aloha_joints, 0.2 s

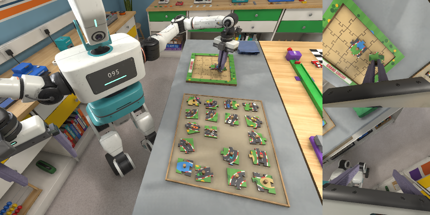R joints -7 126 28 116 130 -89 37, 341 -319 195, 0 0 -100, 0 -100 0, 128. L joints 86 116 -75 100 -86 101 78, 213 625 73, 0 -1 -100, 100 6 0, 10. Torso joints 198. Base. Camera 726 -144 628, -60 36 -71, 58 81 -8
[1.504, 2.021, -1.316, 1.743, -1.501, 1.755, 1.363, 0.08, -0.127, 2.201, 0.480, 2.025, 2.263, -1.547, 0.641, 1.00, 0.198, 0.000, 0.000, 0.000]

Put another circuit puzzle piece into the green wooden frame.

[1.475, 2.101, -1.315, 1.633, -1.510, 1.743, 1.496, 0.00, -0.126, 2.201, 0.481, 2.024, 2.264, -1.547, 0.642, 1.00, 0.197, 0.000, 0.000, 0.000]
